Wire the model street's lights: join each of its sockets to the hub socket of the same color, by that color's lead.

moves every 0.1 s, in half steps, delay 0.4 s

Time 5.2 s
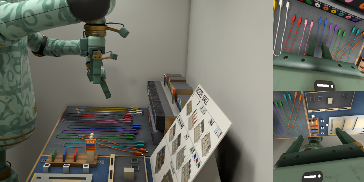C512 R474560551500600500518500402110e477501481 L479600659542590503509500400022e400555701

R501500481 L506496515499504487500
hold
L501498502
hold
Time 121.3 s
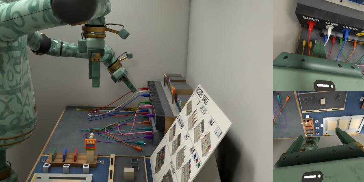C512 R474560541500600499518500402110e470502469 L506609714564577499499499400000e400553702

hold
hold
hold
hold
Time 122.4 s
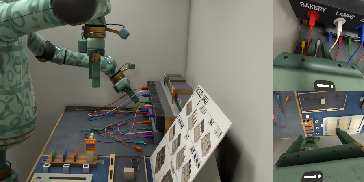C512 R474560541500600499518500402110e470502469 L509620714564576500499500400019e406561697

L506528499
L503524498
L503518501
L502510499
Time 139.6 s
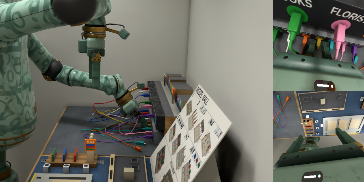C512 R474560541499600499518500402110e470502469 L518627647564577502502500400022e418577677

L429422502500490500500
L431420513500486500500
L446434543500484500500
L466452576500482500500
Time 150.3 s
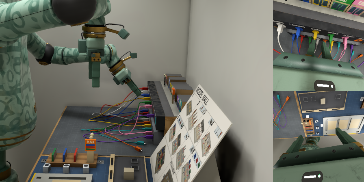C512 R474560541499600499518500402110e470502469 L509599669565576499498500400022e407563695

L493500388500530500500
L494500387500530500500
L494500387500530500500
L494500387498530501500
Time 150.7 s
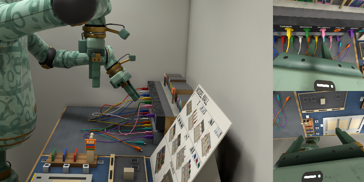C512 R474560541499600499518500402110e470502469 L508599646563576486478500403022e410566691

L494500390498530501500
L493500402500532500500
L495506417500532500500
L500530428500522500500
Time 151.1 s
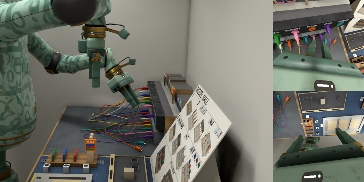C512 R474560541499600499518500402110e470502469 L507599622558576473457500410022e418571683

L504558435500510500500
L508576458
L509576483
L507560500
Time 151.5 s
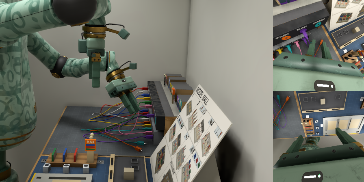C512 R474560541500600499518500402110e470502469 L506602601550577460438500422022e427574673

L504540502
L502518503
hold
hold
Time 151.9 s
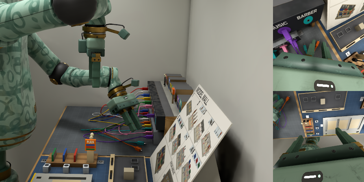C512 R474560541499600499518500402110e470502469 L508615595549577459436500423022e427578667

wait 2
L501518495500500500503
L503538489
L505544488
L505536493
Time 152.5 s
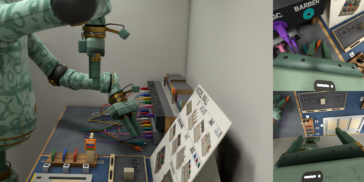C512 R474560541499600499518500402110e470502469 L508619595550577459437500423022e426580666

L502532496
L501526497
L501514497
hold
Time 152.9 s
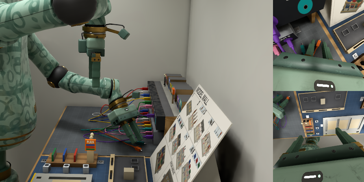C512 R474560541499600499518500402110e470502469 L509625594550577459437500423025e426582663

L498500501
L498500501500500500475
hold
hold
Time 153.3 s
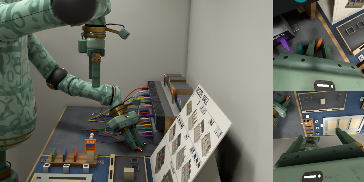C512 R474560541499600499518500402110e470502469 L509630593550577459437500423025e425583661

hold
hold
hold
L497480499
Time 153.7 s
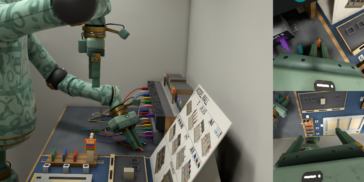C512 R474560541500600499518500402110e470502469 L509630593550577459437500423011e425583661

L496458500
L496432500
L496418500
L498404501
L500404507
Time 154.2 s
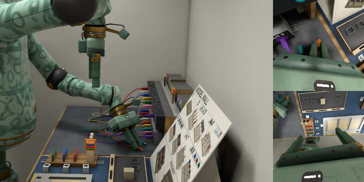C512 R474560541499600499518500402110e470502469 L509628593550577459437500422011e426582662

L501418522500492500500
L502438536500484500500
L502462543500474500500
L502478543500468500500
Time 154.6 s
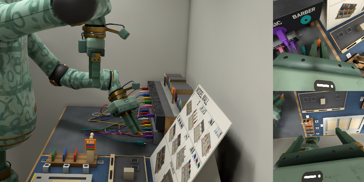C512 R474560541499600499518500402110e470502469 L508611594550577460437500422011e429577666

L503490549500464500500
L504496554500462500500
L503498556500464500500
L504498558500464500500
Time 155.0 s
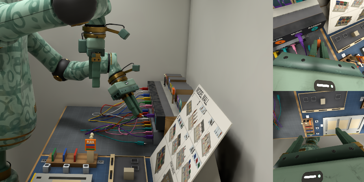C512 R474560541499600499518500402110e470502469 L509600601555577467448500415011e429575670

L502498559500464500500
L504498558502464499500
L502498550502468499500
L501498541500474500500
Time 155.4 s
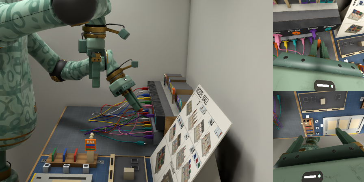C512 R474560541499600499518500402110e470502469 L510599612561577482472500404011e425577671

L501498530500482500500
L502500520500488500500
L501500509
hold
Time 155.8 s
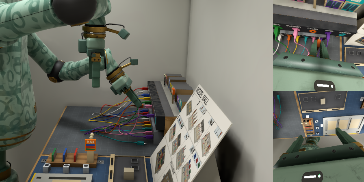C512 R474560541499600499518500402110e470502469 L510599623564577497495500400011e423578672

hold
hold
hold
L507510500
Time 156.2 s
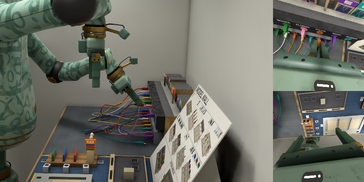C512 R474560541499600499518500402110e470502469 L511599627564577502503500400011e423578672

L513522499
L518528499
L519526501
L522516501
L523504500
L523498500
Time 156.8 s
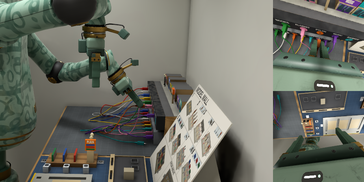C512 R474560541499600499518500402110e470502469 L512602627564577502503500400011e423578671

L523498500
L523500500
L527498503
hold
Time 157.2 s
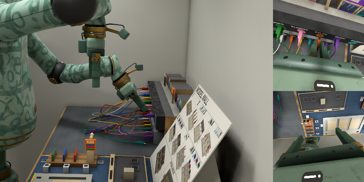C512 R474560541500600499518500402110e470502469 L517604627564577502503500400011e425578669

L518498503
hold
hold
L508498502
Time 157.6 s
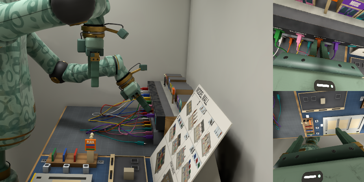C512 R473560541500600499518500402110e470502469 L520605627563578501502500400011e428577668

L499498503500500496511
L498498501
hold
hold
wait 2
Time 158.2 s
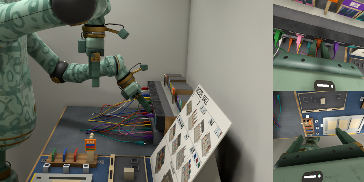C512 R474560541499600499518500402110e470502469 L520604627564577501502500400022e428577668

hold
L484486500
L466474497
L452472482500502500500
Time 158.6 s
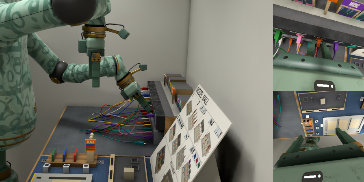C512 R474560541499600499518500402110e470502469 L520604627564577501502500400022e427578668

L448480463501508502478
L461492433501512502500
L475508410500514500500
L490538416500516500500e509512464
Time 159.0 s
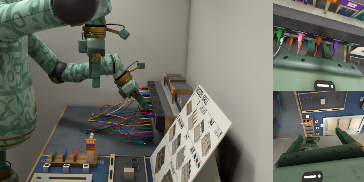C512 R474560541499600499518500402110e470502469 L516602627564576501502499400022e425578669

L499564436500516500500
L507574468500514500500
L507572489500512500500
L507554500500510500500
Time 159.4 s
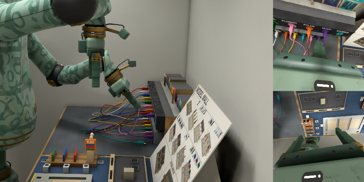C512 R474560541499600499518500402110e470502469 L508600614564577497495500400000e425581665

L504536502500506500522
L501516502
hold
L500500500
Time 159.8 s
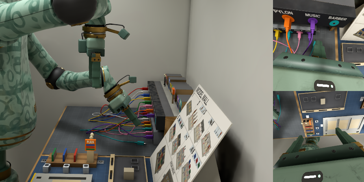C512 R474560541499600499518500402110e470502469 L509614606563577491485500401000e424583662

hold
hold
hold
hold
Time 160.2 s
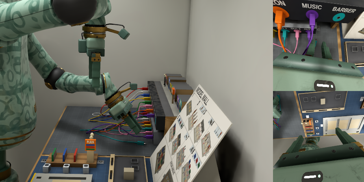C512 R474560541499600499518500402110e470502469 L510619606563577489483500402022e423583663

L500514500500506500500
L500528500500512500500
L502534508500514500500
L505532513500512500500
L508528514
L506524510
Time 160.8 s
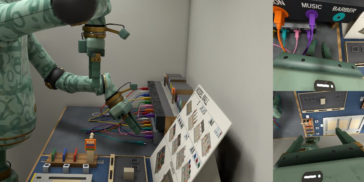C512 R474560541499600499518500402110e470502469 L510620606563577488481500402022e423583663

L504522507
L501520502
L500514500
hold
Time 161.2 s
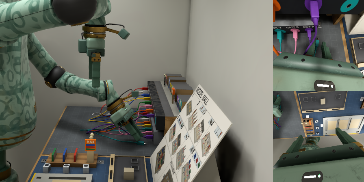C512 R474560541499600499518500402110e470502469 L511627608562577483474500404022e423582665

hold
L500502500500500500478
hold
hold
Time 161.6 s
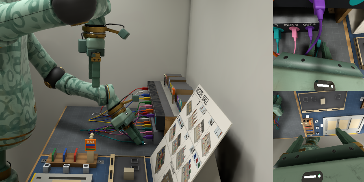C512 R474560541500600499518500402110e470502469 L512631608562577483474500404022e422582665

hold
hold
hold
L479498500500500500500
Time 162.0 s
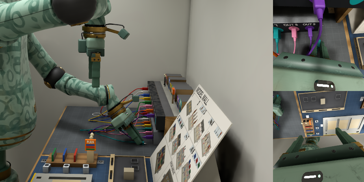C512 R474560541500600500518500402110e470502469 L512631608562577483473500404011e422582664

L461488500
L458458499e482496525
L471426498500498500500e497488523
L486406499500488500500e509490507
L495398496500478500500e520498483
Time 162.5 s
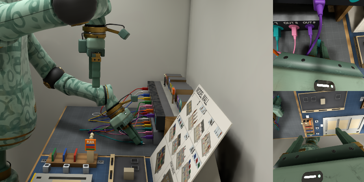C512 R474560541499600499518500402110e470502469 L509630608562577483473500404011e421583665

L509398483500472500500
L520408467500468500500
L529436451500472500500
L532462444500480500500
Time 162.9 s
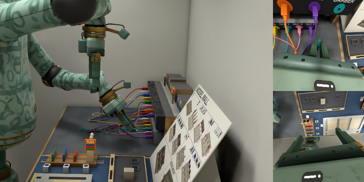C512 R474560541499600499518500402110e470502469 L504615608563576486478500402011e419582669

L527484454500488500500
L517492469500492500500
hold
L501498495
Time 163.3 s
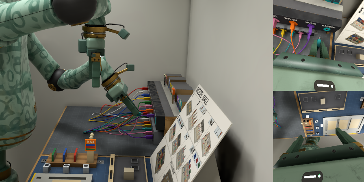C512 R474560541499600499518500402110e470502469 L508600601564577499498500400011e428583656

hold
hold
hold
L507512500
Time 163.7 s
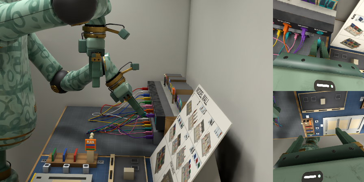C512 R474560541499600499518500402110e470502469 L511598595564577502503500400011e433583646

L514524501
L519528501
L521524500e510492508
L523516500499500498500
L524506502
L523500500
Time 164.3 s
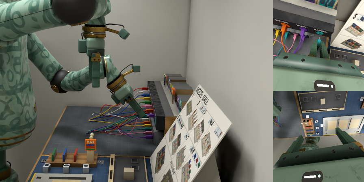C512 R474560541499600499518500402110e470502469 L513602595564577502503500400011e433582646

L523498500
L529500502
L532500502
L527500503
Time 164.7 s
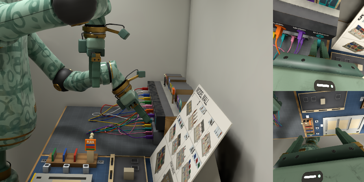C512 R474560541499600499518500402110e470502469 L518605595564577502503500400011e436580646

hold
hold
hold
L510500501
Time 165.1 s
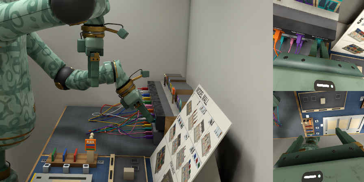C512 R473560541500600499518500402110e470502469 L520604595563578502503500400011e437579646

L501500502500500496511
L498500501500500496500
hold
hold
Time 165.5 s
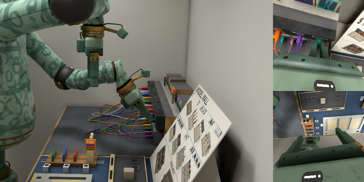C512 R473560541500600499518499402110e470502469 L520604595562578501502500400011e437579645

hold
hold
hold
L481486499
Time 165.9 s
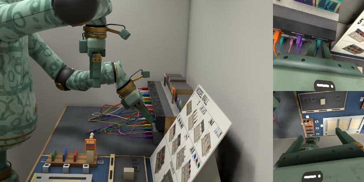C512 R474560541499600499518500402110e470502469 L520605595564577501502500400022e437580646

L464474502
L450472518
L446478539e467512538
L455490570e463506563
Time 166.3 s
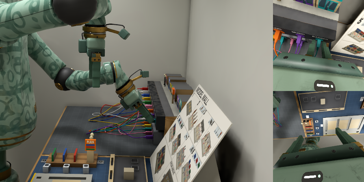C512 R474560541499600499518500402110e470502469 L520604595564577501503500400022e436580646

L470498594e460498582
L477502606e455490589
L479502607e452482588
L479502607
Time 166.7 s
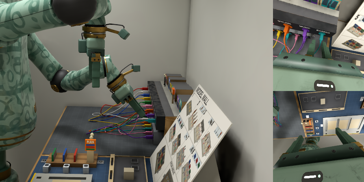C512 R474560541499600500518500402110e470502469 L511600599564576501502500400022e431583650

L479502607
L479502607
L478502608
L478502605
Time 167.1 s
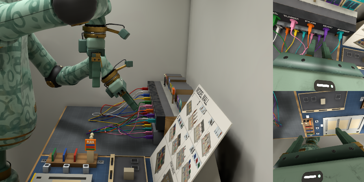C512 R474560541499600500518500402110e470502469 L505600622564577501502499400022e419580672

L480504604
L490514601
L503526593
L528550564502500499500
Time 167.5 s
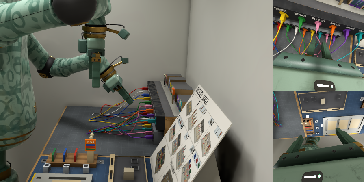C512 R474560541499600500518500402110e470502469 L501600642564577501503499400022e410574684

L549568532
L554570510
L547558505
L530538508
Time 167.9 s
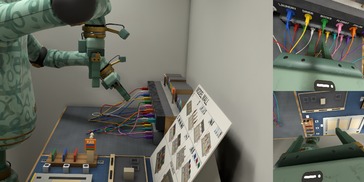C512 R474560541500600500518500402110e470502469 L500605665564577501503499400022e400566695

L517522513
L508508509
hold
hold
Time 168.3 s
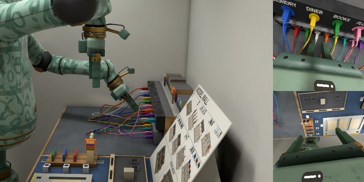C512 R474560541499600499518500402110e470502469 L509617668564577501503500400022e405571690

hold
hold
L511510498
L520520498
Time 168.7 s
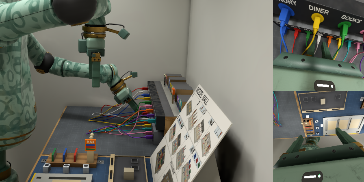C512 R474560541499600499518500402110e470502469 L512620669564576502503500400022e407571688

L522524499
L518520499
L514518501
L512516500
